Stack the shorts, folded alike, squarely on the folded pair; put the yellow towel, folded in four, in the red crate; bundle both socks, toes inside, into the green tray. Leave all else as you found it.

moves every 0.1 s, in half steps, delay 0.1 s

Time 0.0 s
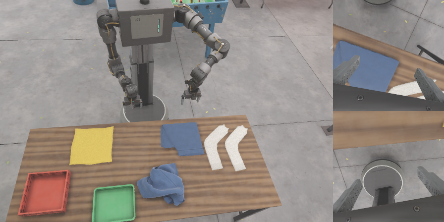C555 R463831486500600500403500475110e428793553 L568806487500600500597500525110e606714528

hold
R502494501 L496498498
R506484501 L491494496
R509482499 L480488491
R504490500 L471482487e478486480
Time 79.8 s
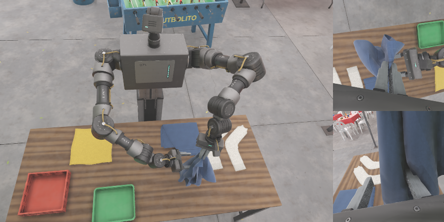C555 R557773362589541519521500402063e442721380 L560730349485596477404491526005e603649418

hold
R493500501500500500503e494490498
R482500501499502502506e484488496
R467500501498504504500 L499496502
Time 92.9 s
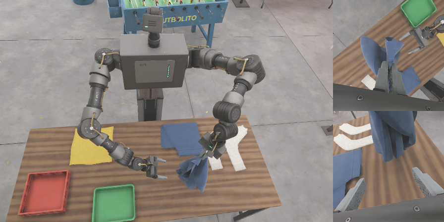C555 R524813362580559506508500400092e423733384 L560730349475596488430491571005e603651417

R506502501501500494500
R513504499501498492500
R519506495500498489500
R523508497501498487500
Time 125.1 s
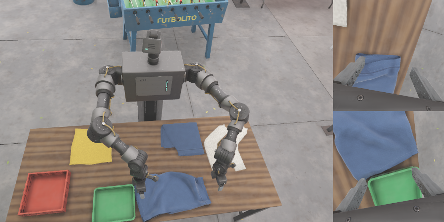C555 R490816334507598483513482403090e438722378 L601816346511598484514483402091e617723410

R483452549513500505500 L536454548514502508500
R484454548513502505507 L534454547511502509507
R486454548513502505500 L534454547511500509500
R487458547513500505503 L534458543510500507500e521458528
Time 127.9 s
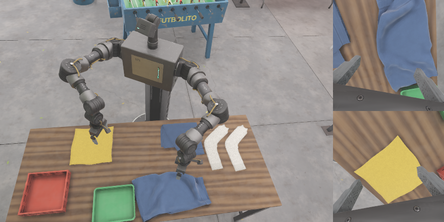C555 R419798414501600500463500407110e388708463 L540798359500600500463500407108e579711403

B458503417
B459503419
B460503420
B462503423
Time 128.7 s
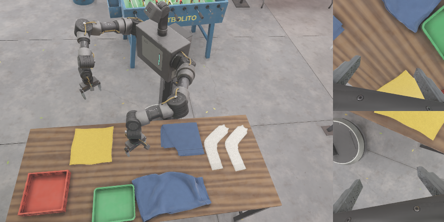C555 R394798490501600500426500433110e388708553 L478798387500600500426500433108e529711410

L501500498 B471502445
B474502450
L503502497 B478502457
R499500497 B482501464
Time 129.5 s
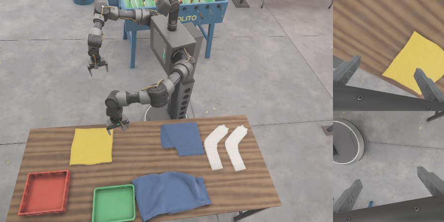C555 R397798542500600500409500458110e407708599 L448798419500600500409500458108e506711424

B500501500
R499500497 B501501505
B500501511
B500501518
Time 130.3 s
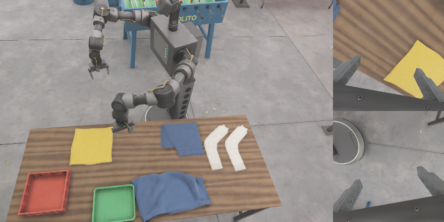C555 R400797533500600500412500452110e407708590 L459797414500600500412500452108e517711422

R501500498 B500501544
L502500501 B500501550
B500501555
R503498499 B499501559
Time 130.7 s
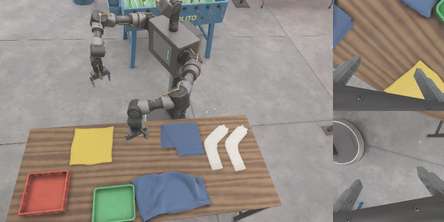C555 R407798514500600500420500441110e405708572 L481798404500600500420500440108e538711420

L503500499500498500500 B499501563
B500501568
B500501571
B499501572
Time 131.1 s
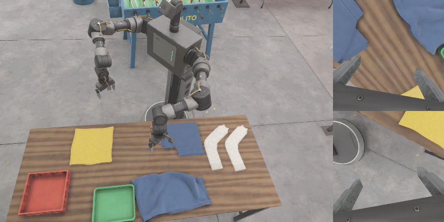C555 R421797489500600500433500426110e408708546 L515798396500600500433500425108e567711423

B499501574
R501500503 L501498503 B499501579
B499501580
B499501582
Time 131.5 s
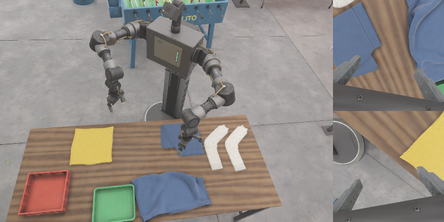C555 R443798464500600500451500413110e418708516 L556798395500600500452500412108e600711433

L502500501 B499501583
B499501584
B499502584
B499502585
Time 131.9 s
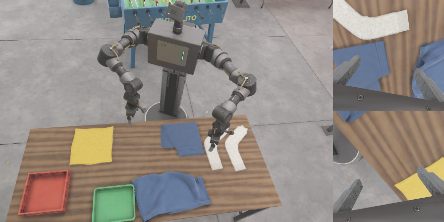C555 R470798445500600500472500404110e436708487 L595798403500600500473500404108e634711453

B499502585
B499502584
B498502583
B498502582
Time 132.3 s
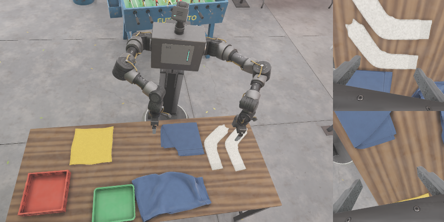C555 R509798430500600500501500400110e461708463 L642798426500600500502500400108e661711481

R499498502 B498502581
B499502578
B499502574
B499502571
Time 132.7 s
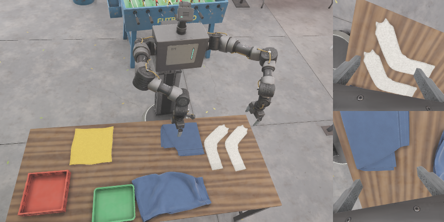C555 R545797427500600500525500403110e490708447 L674798456500600500526500403108e680711514

B499502568
B499502564
B499503562
L498498499 B499503557
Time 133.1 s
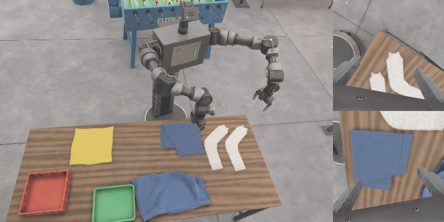C555 R575798432500600500545500411110e518708440 L696798487500600500546500411108e689711545

R498500499 B499503553
B499503547
R496500498 B500503544
L498500499 B500503538
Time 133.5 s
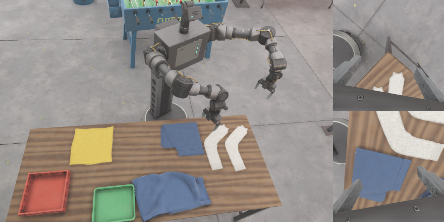C555 R598798439500600500559500419110e539708438 L707798514500600500560500420108e691711570

R498500499 B500503532
B500503526
B500503522
L497498497 B500503516
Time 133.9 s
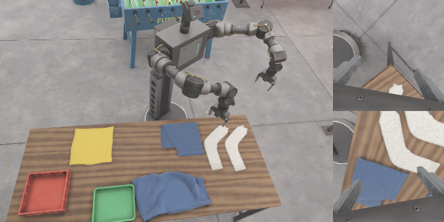C555 R611798446500600500567500426110e553708439 L713798531500600500568500426108e691711585

R496500498 L497498497500502500500 B500503511
hold
B504503497
B511503486
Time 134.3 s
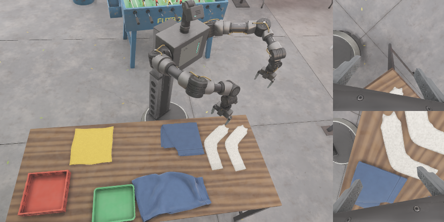C555 R615798449500600500569500428110e557708439 L713798537500600500570500428108e690711590

B518502470
L503504493 B525501453
R499504491 B533500439
L498500488 B539499427
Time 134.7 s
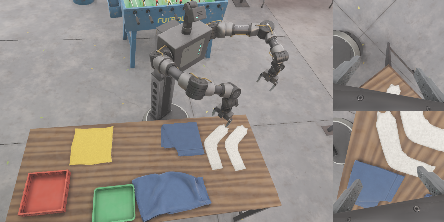C555 R614797442500600500567500425110e556708434 L717798526500600500567500426108e695711579

R495502491 B544498420
B548497415
B552496411
R498500499500502500500 B553496411
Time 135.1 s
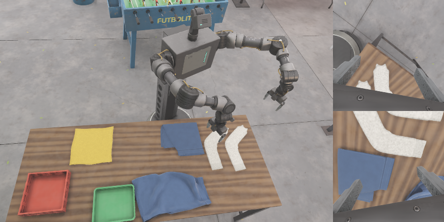C555 R598797415500600500551500414110e541708419 L716798477500600500551500414108e705711534

B554495411
R498502499500500500500 L496498498 B553495412
B553495415
B549495423
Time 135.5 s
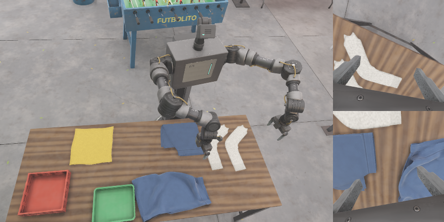C555 R573798387500600500527500404110e518708405 L702798418500600500528500404108e705711477

B545495428
L500498504 B540496438
B535496448
L502498505 B528497459
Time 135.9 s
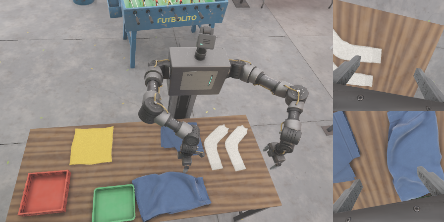C555 R546798368500600500507500400110e496708398 L678798373500600501508501400108e694711429

R501498503 B520497472
R505496504 L504498506 B512497485
L507498509
hold
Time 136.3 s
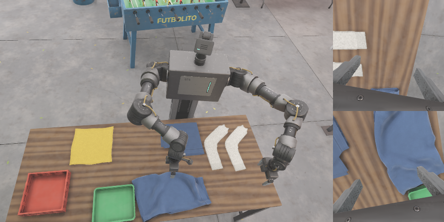C555 R532798361500600500497500400110e485708396 L664798353500600501498501400108e686711407

hold
L500498500
hold
hold
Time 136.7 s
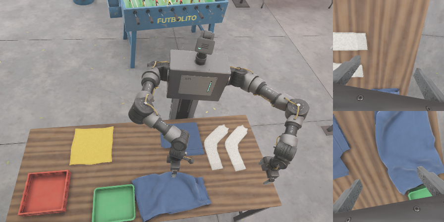C555 R533797362500600500498500400110e486708396 L666798354500600500498500400108e687711408

R500500500
hold
hold
hold
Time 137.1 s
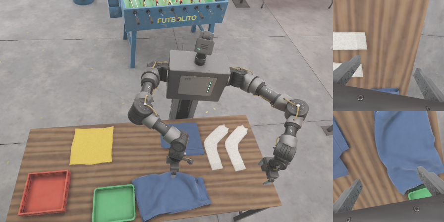C555 R533797362500600500497500400110e486708396 L665798354500600500498500400108e686711408

B500500500
R504504502499504497500
R510508507497508497493
R519514510496516494500
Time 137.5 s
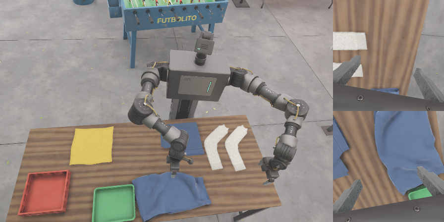C555 R533798362501600500496500400110e486708396 L665798354500600500498500400108e686711408

R528518512496522490488
R531524515497526488500
R531524515497528488494
R532524516495528487500
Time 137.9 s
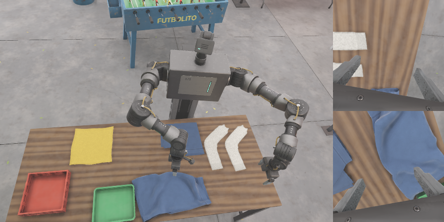C555 R538802364507600496482498402098e483713395 L665798354500600500498500400108e686711408

R533524514495528487495
R532526516494528489500
R532524516494528489495
R532524516495528487500
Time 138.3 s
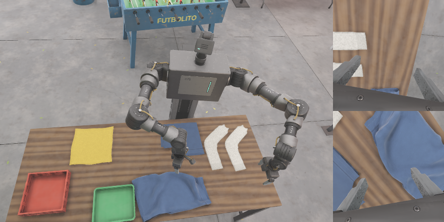C555 R545807367514599490462496408087e482719394 L665798354500600500498500400108e686711408

R531524513495526487494
R531524513495526487500
R531524515497528488495e508528497
R532524516497528488500e512522497
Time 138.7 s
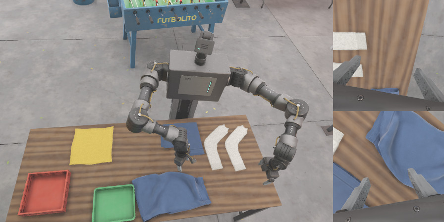C555 R552812370520596483443497418076e482726394 L665798354500600500498500400108e686711408

R531524513494526489495e512528497
R528526510489526489500e514532497
R525528502485526489495e516538498
R520532500484524491500e518540499
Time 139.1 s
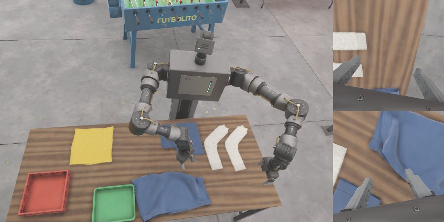C555 R559817373524594474428499431066e484732393 L665798354500600500498500400108e686711408

R519530497483524493495e523536497
R520530498482524492500e529536497
R520530498482524492495
R519530497482522490500
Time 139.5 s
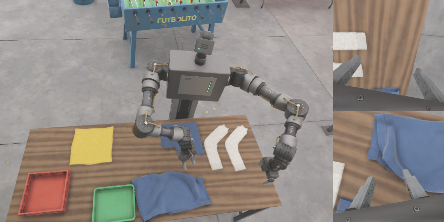C555 R562823372524589461418497444056e490740393 L665798354500600500498500400108e686711408

R519530497484524491495
R517530496483524493500
R519530497482524492495e540554508
R519530497482524492500e534572517
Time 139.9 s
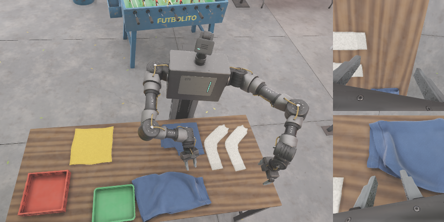C555 R567831372520581445408496461046e497749394 L665798354500600500498500400108e686711408

R519530497482524492496e531582524
R518528499483524493500e530582526
R513526499483522493500e524576530
R511520500487516495500e515558526
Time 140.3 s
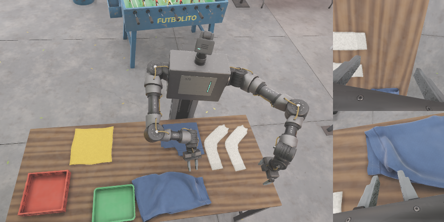C555 R571837371514572432402498478037e504765398 L665798354500600500498500400108e686711408

R506512501491510496500e507538518
R503506499
R500502500498502499497
hold
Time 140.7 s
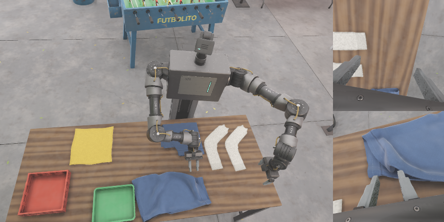C555 R573840371510567426401500487037e506774402 L665798354500600500498500400108e686711408

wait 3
R500500500
hold
hold
R501504498
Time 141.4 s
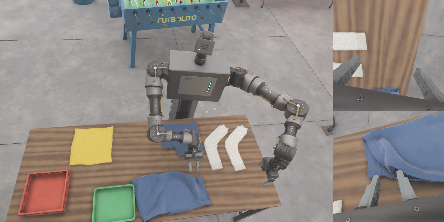C555 R573840371510567426401500487034e507774402 L665798354500600500498500400108e686711408

R501508492e494496498
R502516486e493494497
R503524484e494494498
R502526479e497492497
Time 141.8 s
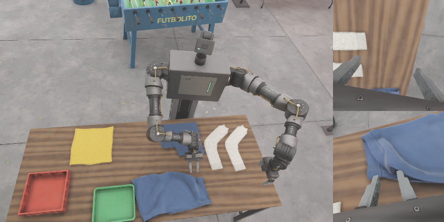C555 R573842369509567426401500487034e506773402 L665798354500600500498500400108e686711408

R504526476e499494497
R503522473e499496497
R504520471e500498500
R504518471
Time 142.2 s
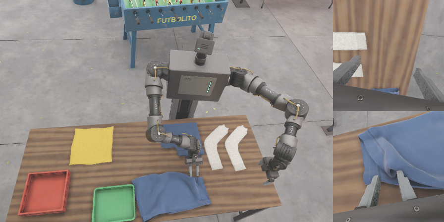C555 R574847365509567426401500488034e506772401 L665798354500600500498500400108e686711408

R503516473
R502512479
R503506488
R501504494
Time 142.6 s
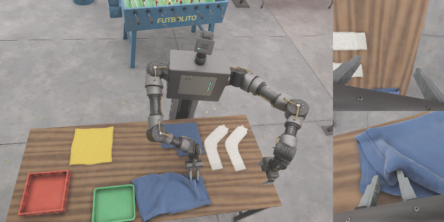C555 R575851358509567426401500487034e508771401 L665798354500600500498500400108e686711408

hold
hold
hold
R499500502500500500490
R499500502500500500490
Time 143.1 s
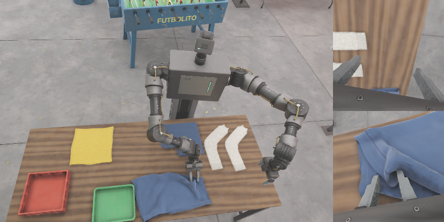C555 R575851358510567426401500487034e508771401 L665798354500600500498500400108e686711408

R500500500500500500490
R500498500500500500490
R500498500500500500476
R500500500
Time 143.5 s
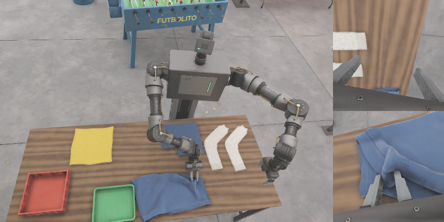C555 R575851358509567426401500487018e508771401 L665798354500600500498500400108e686711408

hold
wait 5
R502498501501500498500
R504496502501500494500
R507494503503500488500
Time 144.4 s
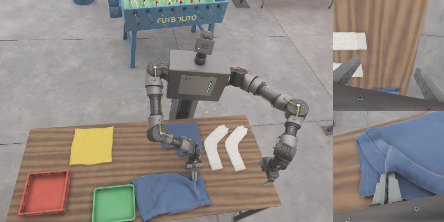C555 R575851358510567426401500487003e508771401 L665798354500600500498500400108e686711408

R511494505503500484500
R513492505502500481500
R513490505502500481500
R513490505502498481500
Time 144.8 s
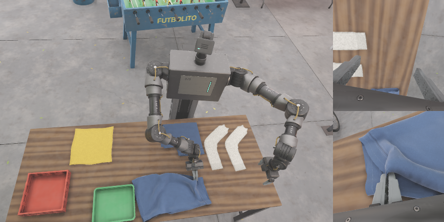C555 R577850358516566427401511488003e505770400 L665798354500600500498500400108e686711408

R514490504502498479500
R514494504502500479500e480504500
R516496504504500480500
R515500506502500481500
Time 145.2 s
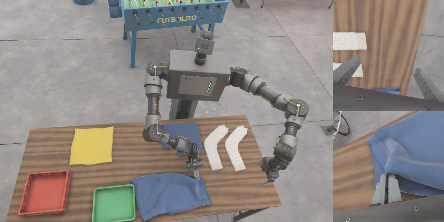C555 R580848359526565428404525488003e502769400 L665798354500600500498500400108e686711408

R516500504502500481500
R517502507502500479500
R517500505502498479500e489512506
R515502506502498479500e485522511
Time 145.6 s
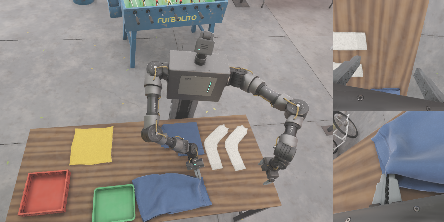C555 R583848360535562429408539489003e500770400 L665798354500600500498500400108e686711408

R514500504502500481500
R513502505502500481500
R516500504502500481500
R511502505502500486500
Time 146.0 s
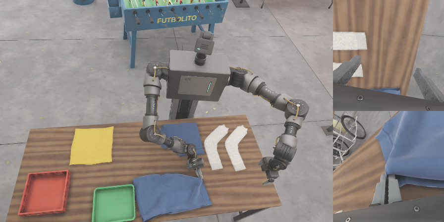C555 R586849361543558431415551489003e498774402 L665798354500600500498500400108e686711408

R507500503501498492500
R504500502500498496500
hold
hold
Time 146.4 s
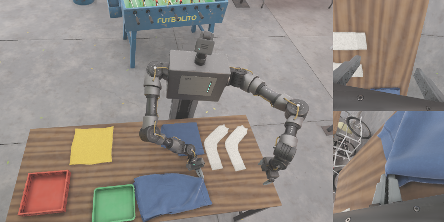C555 R588849362548555431419557489003e498775403 L665798354500600500498500400108e686711408

hold
hold
R502498501500500500517
R502498501500500500519
R503496503
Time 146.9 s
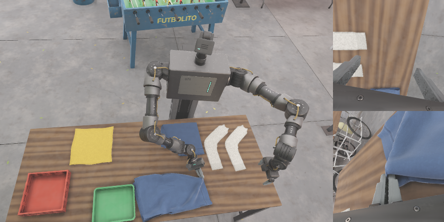C555 R588849362548555431419557489004e498775403 L665798354500600500498500400108e686711408

R502496505500500500514
R502496510
R501496513
R498494521
